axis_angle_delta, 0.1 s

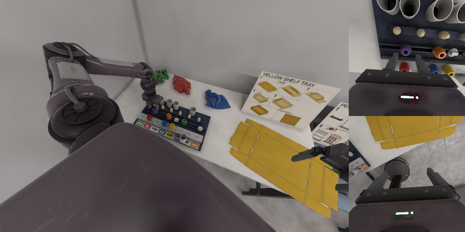R 452 -238 1140, 0 0 -100, 0 -100 0, 110. L 358 493 898, 0 0 -100, 35 -93 0, 48. Base. Head 44 57. Camera 106 50 1542, 39 38 -84, 69 -72 0

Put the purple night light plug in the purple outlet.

right position: 0.0 0.0 0.0; rotation: 0.82 0.58 0.01 0.1
left position: 0.1 0.4 -0.3; rotation: 0.96 -0.24 0.11 0.1
base: 0.0 0.0 0.0
head: -0.1 0.0
